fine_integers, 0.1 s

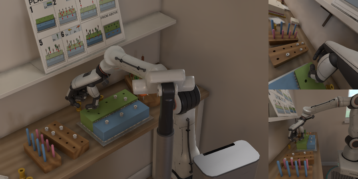R 557 212 98, -3 8 -100, 60 80 5, 9, tips 24 45 155, 25 88 156, 9 61 105, -14 57 94, -30 55 84. Base. Camera -924 670 1292, 74 -35 -58, -43 -90 0
55680,21179,9794,-9790,-29245,-1034,877,2407,4472,15468,2479,8842,15648,899,6117,10465,-1397,5685,9399,-2995,5537,8415,0,0,0

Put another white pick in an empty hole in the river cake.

55126,25700,8710,-9895,-29597,-813,878,2414,4480,15468,2462,8850,15593,916,6130,10417,-1403,5696,9390,-2949,5526,8420,12,-13,0
